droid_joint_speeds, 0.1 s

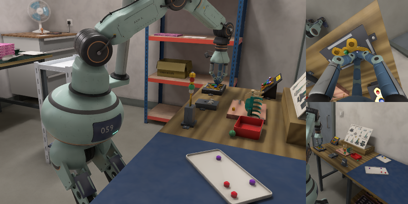R joints -70 49 66 -11 62 28, 194 597 850, -1 -1 -100, 69 73 -1, 0, tips 0 -7 148, 8 5 147, -7 5 148. Torso joints 199. Base. Camera 773 -633 1172, -60 73 -32, 77 64 2

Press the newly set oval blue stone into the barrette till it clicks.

[0.01, 0.05, 0.00, 0.00, -0.05, 0.00, 1.00, 0.000, 0.015, -0.007, -0.011, -0.002, -0.017, 0.014, -0.011, -0.016, 0.000, 0.000, 0.000, 0.00]
